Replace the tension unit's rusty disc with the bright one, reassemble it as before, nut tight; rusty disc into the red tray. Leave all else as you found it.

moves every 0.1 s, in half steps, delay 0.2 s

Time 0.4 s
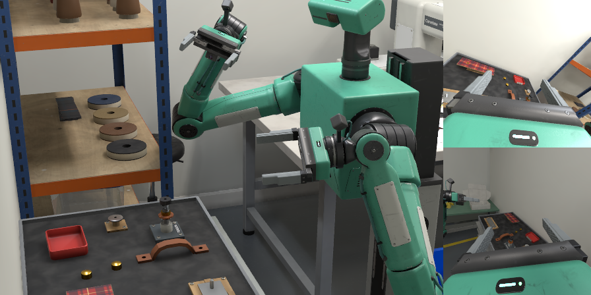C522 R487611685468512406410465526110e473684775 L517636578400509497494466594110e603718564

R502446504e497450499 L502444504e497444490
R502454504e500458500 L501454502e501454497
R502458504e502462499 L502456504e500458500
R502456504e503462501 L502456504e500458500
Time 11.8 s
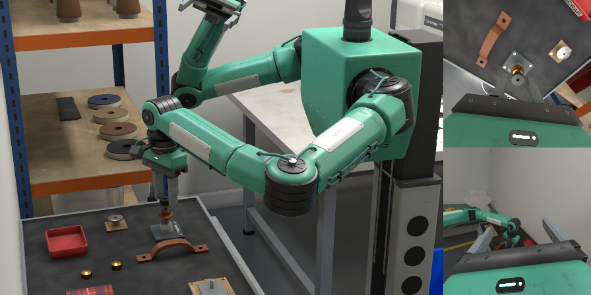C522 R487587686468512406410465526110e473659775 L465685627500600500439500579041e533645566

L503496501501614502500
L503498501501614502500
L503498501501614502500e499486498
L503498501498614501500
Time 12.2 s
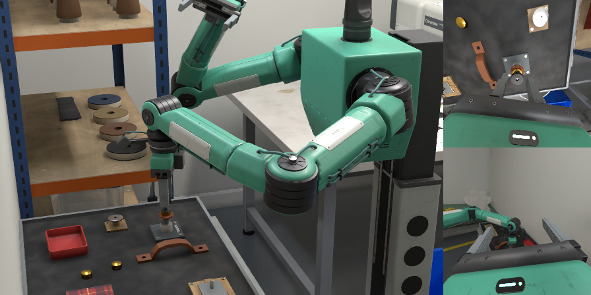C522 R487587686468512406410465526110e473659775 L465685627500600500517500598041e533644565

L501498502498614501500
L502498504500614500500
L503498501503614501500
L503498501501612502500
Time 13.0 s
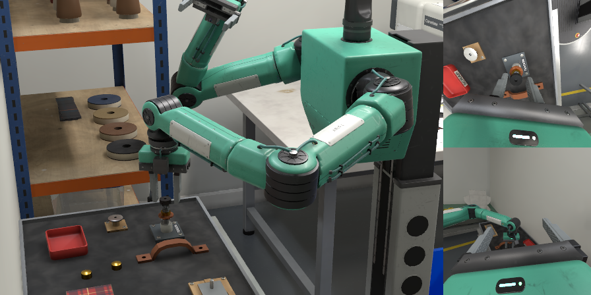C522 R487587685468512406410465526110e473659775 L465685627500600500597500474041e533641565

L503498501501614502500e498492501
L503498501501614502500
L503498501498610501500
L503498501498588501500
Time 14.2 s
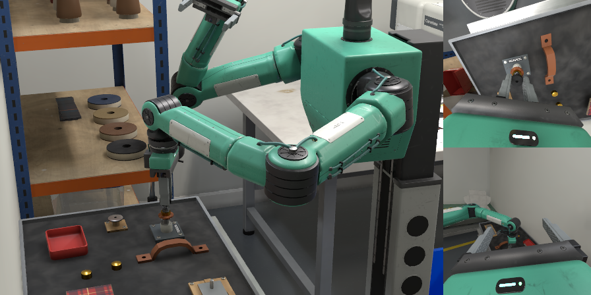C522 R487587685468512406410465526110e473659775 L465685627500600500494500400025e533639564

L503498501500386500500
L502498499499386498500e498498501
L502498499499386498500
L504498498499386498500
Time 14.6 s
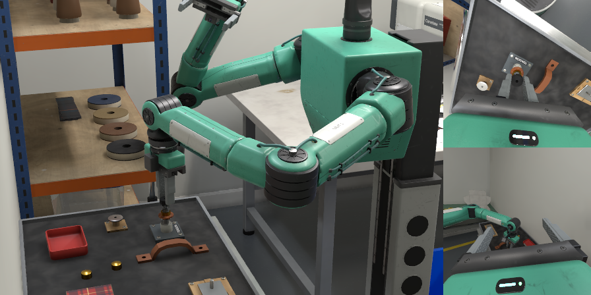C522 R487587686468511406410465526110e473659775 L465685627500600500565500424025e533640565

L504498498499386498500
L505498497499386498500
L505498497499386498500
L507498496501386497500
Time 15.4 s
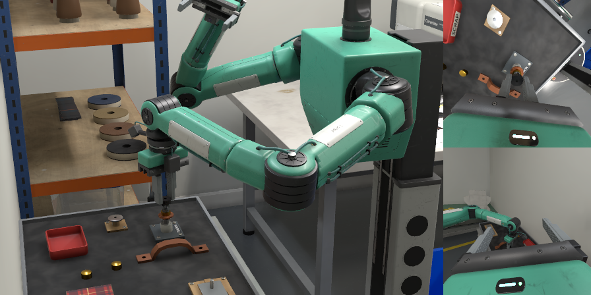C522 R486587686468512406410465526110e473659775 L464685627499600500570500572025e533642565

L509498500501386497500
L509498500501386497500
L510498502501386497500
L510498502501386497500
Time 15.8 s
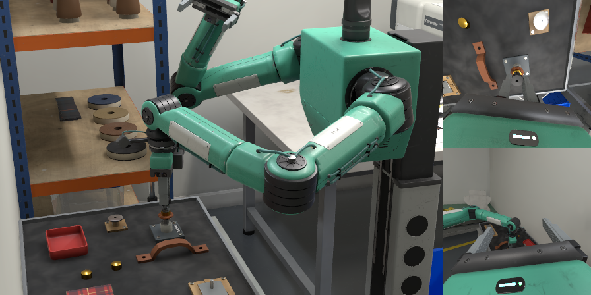C522 R486587686468512406410465526110e473659775 L464685627499600500493500600024e533643565

L508498502501386497500
L508498502501386497500
L508498502501388497500e496506505
L508498502501388497500
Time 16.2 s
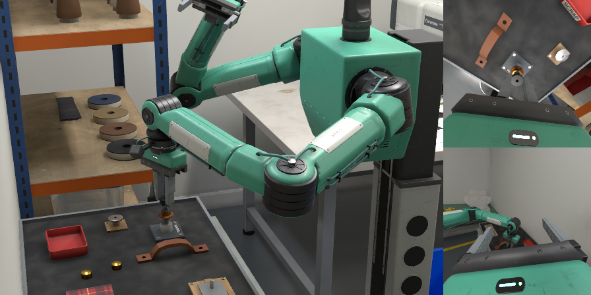C522 R486587685468512406410465526110e473659775 L464685627499600499422500562024e533645566

L508498502501390497500
L506498503502412499500
L506498503502440499500
L506498503502470499500
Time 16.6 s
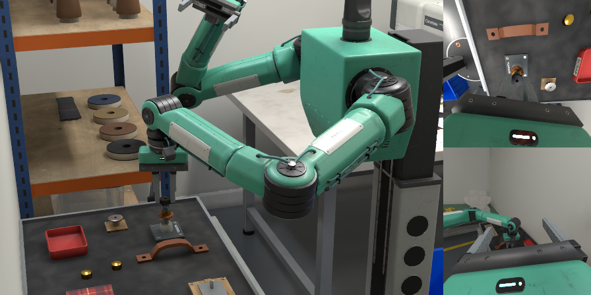C522 R487587686468512406410465526110e473659775 L465685627499600499401499485024e533647566

L506498503501490497500
hold
hold
L503498501500500500500
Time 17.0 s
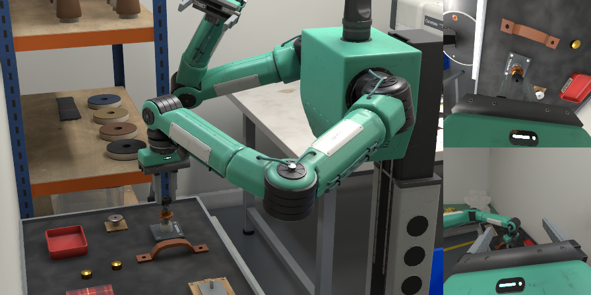C522 R487587685468512406410465526110e473659775 L465685627499600499409499458024e533647566

hold
hold
hold
L503498501500500500500
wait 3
L504498503502502499517
L506498503501508497500
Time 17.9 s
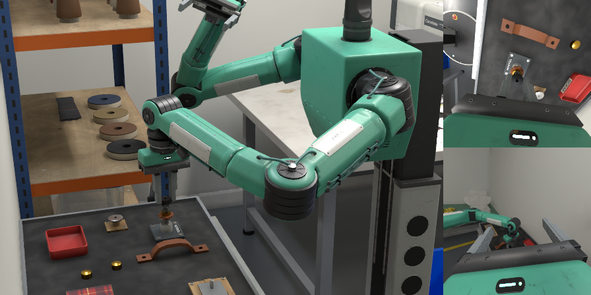C522 R487587686468512406410465526110e473659775 L465685627499600499409499458024e533647566

L505498502501522497500
L504498503500542500500
L501498502501574502500
L501498502501600502500
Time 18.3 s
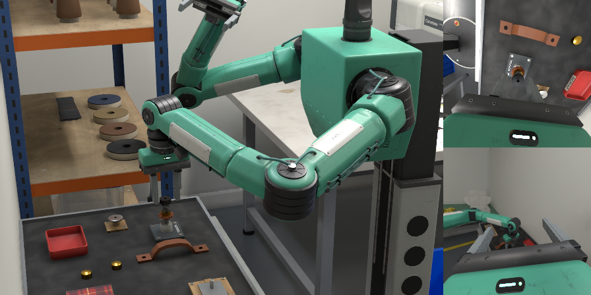C522 R487587686468512406410465526110e473659775 L465685627500600500405500468041e533647566

L501498502500610500500
L501498502500612500500
L501498502501614502500
L503498501501614502500
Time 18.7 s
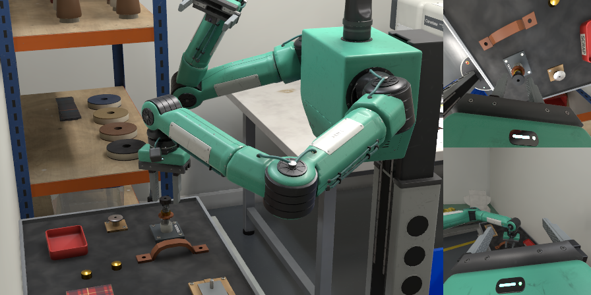C522 R487587685468512406410465526110e473659775 L465685627500600500408500538041e533646566

L503498501499614503500
L503498501498614501500
L503498501500614500500
L502498504500614500500e499488498
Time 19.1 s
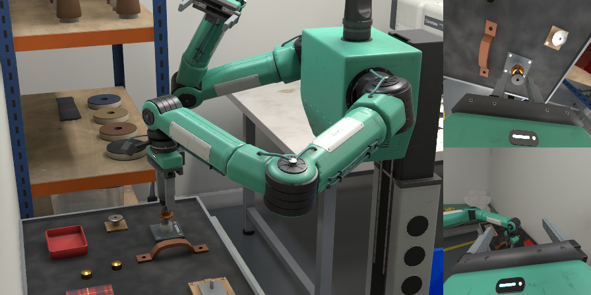C522 R487587685468512406410465526110e473659775 L465685627500600500466500594041e533645565

L501498502501614502500
L503496501501614502500
L503498501500614500500
L503498501500614500500
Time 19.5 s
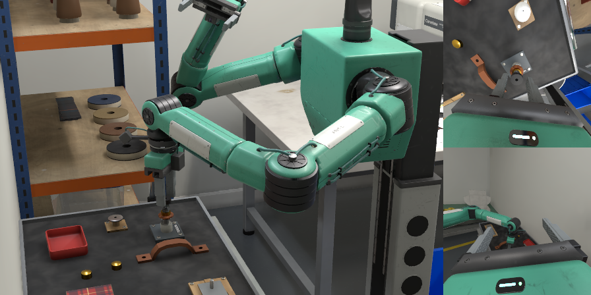C522 R487587686468512406410465526110e473659775 L465685627500600500547500588041e533643565

L501498502500614500500
L503498501501614502500
L503498501501614502500
L503498501500614500500
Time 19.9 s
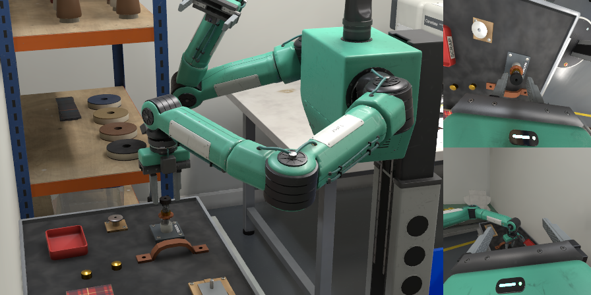C522 R487587686468512406410465526110e473659775 L465685627500600500597500525041e533642565

L501498502500614500500e495488503
L501498502500612500500
L503498501501612502500
L503498501501614502500
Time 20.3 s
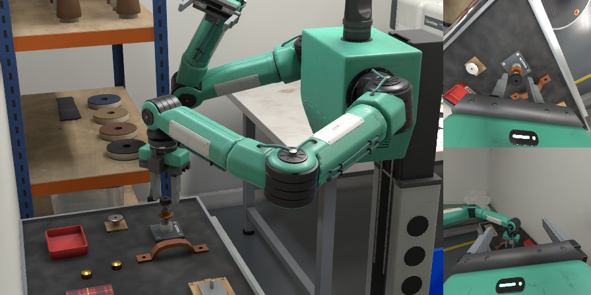C522 R487587685468512406410465526110e473659775 L465685627500600500583500445041e533640565

L503498501500614500500
L503498501500610500500
L501498502500588500500
L503498501500560500472
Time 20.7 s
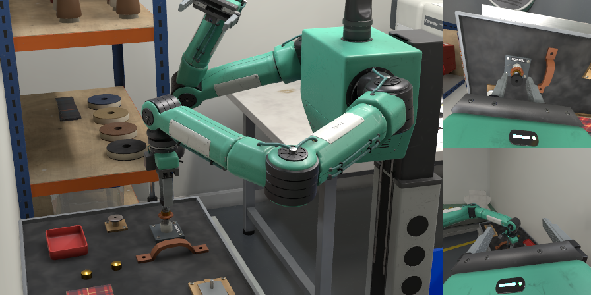C522 R487587685468512406410465526110e473659775 L465685627500600500516500401041e533639564

L503498501500530500500
L503498501498504501500
L502498504500480500500
L502498504500458500500
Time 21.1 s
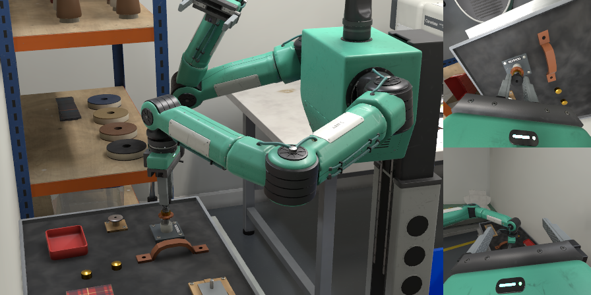C522 R487587685468512406410465526110e473659775 L465685627501600500479500402025e533639565

L501498502500426500500
L503498501500400500500
L503498501500388500500
L503498501500386500500
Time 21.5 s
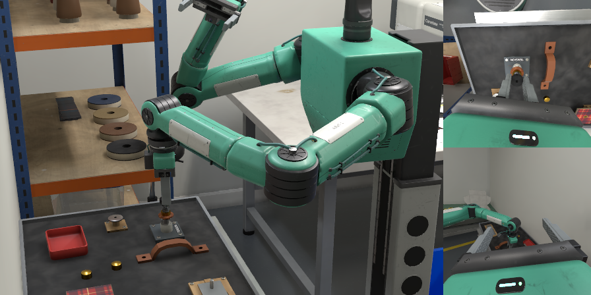C522 R487587686468512406410465526110e473659775 L465685627500600500519500402025e533639565

L502498499499386498500e498498501
L502498499499386498500
L504498498499386498500
L504498498499386498500
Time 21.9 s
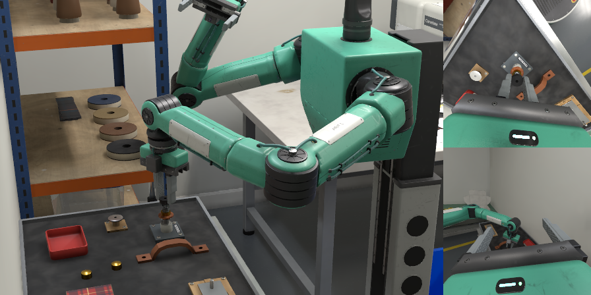C522 R487587686468512406410465526110e473659775 L465685628500600501585500448025e533640565

L505498497499386498500
L505498497499386498500
L507498496499386498500
L508498498501386497500
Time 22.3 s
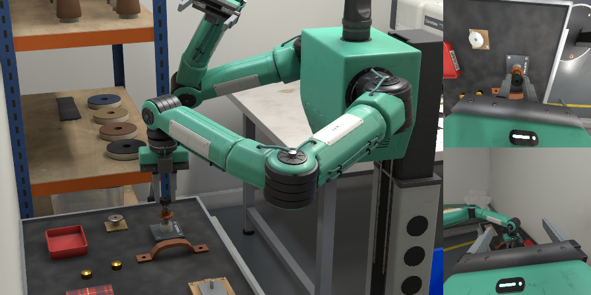C522 R486587686468511406410465526110e473659775 L464685628499600500596501527025e533641565

L508498498501386497500
L508498498501386497500
L509498500500386496500
L509498500500386496500
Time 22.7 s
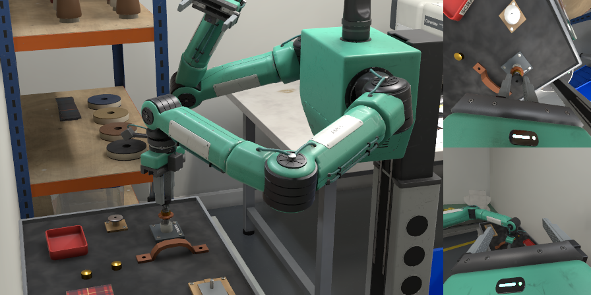C522 R486587686468512406410465526110e473659775 L464685627499600500544500590025e533642565

L509498500499386498500
L507498501499386498500
L507498501501386497500
L507498501501386497500
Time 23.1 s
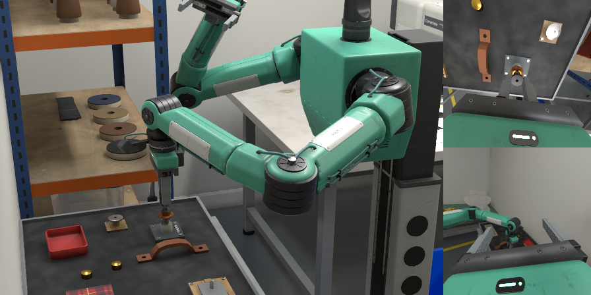C522 R486587686468512406410465526110e473659775 L464685627499600500463500593024e533644565

L508498502501386497500
L508498502501386497500
L508498502501386497500
L508498502501392497500e496504505
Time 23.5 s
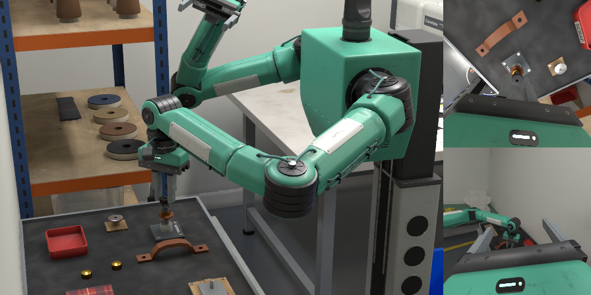C522 R486587686468512406410465526110e473659775 L465685627499600500406499535024e533646566

L505498502501414497500
L505498502501440497500
L505498502501468497500
hold
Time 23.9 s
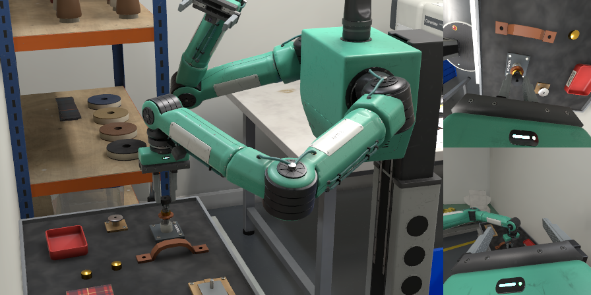C522 R487587686468512406410465526110e473659775 L465685627499600500406499467024e533647566

hold
L505498502501502497517
L505498502501506497500
L505498502502522499500
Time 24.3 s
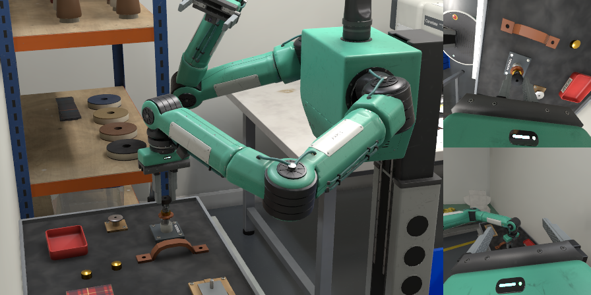C522 R487587686468512406410465526110e473659775 L465685627499600499409499458025e533647566

L503498501500544500500
L501498502500574500500
L501498502500600500500
L501498502501612502500
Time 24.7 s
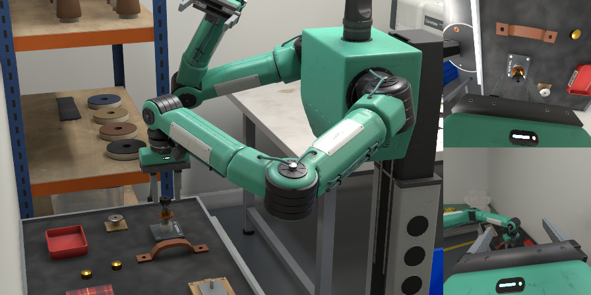C522 R487587685468512406410465526110e473659775 L465685627500600500402500479041e533647566

L503498501501614502500
L504498503500614500500
L502498504498614501500
L501498502501614502500
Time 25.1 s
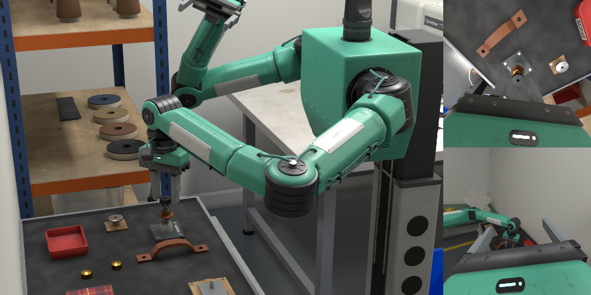C522 R487587686468512406410465526110e473659775 L465685627500600500418500557041e533646566

L503498501501614502500e501488497
L503498501501612502500
L503498501500614500500
L503498501500614500500
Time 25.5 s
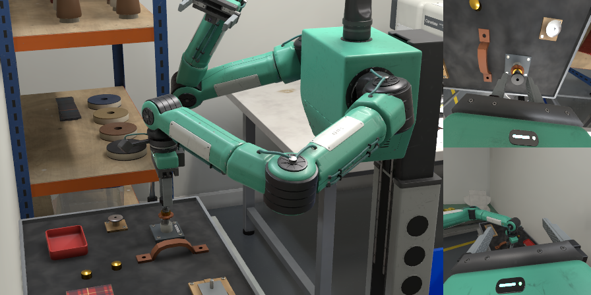C522 R487587686468512406410465526110e473659775 L465685627500600500487500599041e533644565

L501498502501614502500
L501498502501614502500
L503498501500614500500
L503498501500614500500
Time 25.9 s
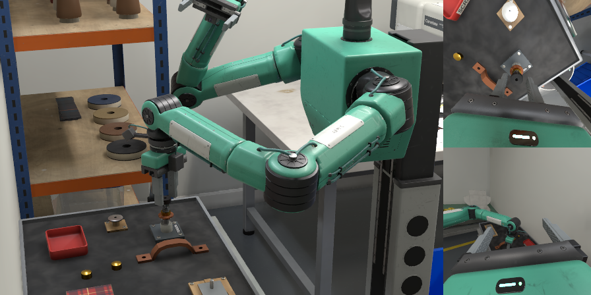C522 R487587686468512406410465526110e473659775 L465685627500600500564500577041e533642565

L503498501501614502500
L503498501501614502500e496490502
L503498501501612502500
L501496502501614502500
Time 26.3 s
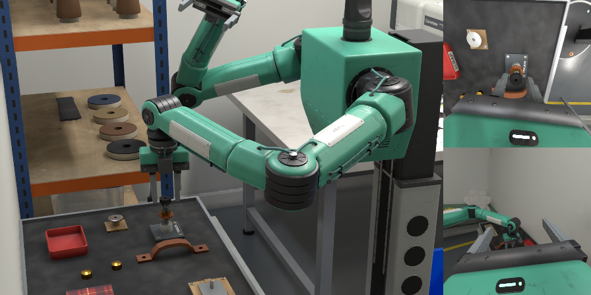C522 R487587686468512406410465526110e473659775 L465685627500600500600500504041e533642565

L501498502500614500500
L501498502498614501500
L503498501498612501500
L503498501501614502500
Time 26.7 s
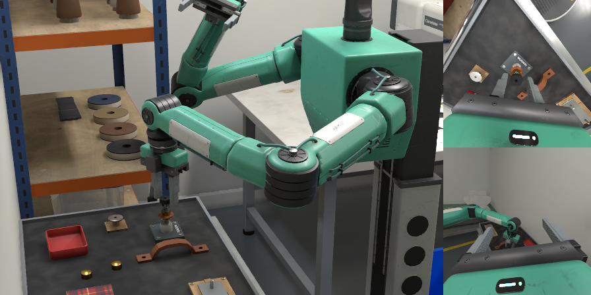C522 R487587685468512406410465526110e473659775 L465685627500600500570500429041e533640565

L503498501500610500500
L503498501500588500500
L501498502500560500472
L501498502500530500500
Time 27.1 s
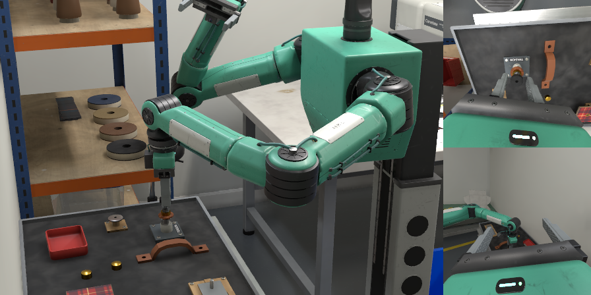C522 R487587685468512406410465526110e473659775 L465685627500600500498500400041e533639565

L503498501500504500500
L504498503500480500500
L504498503500458500500e498498501
L504498503500426500500
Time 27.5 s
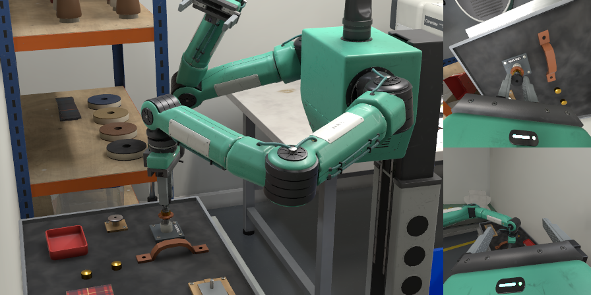C522 R487587685468512406410465526110e473659775 L465685627500600500481500402025e533639565

L503498501500400500500
L503498501500388500500
L503498501499386498500
L503498501499386498500
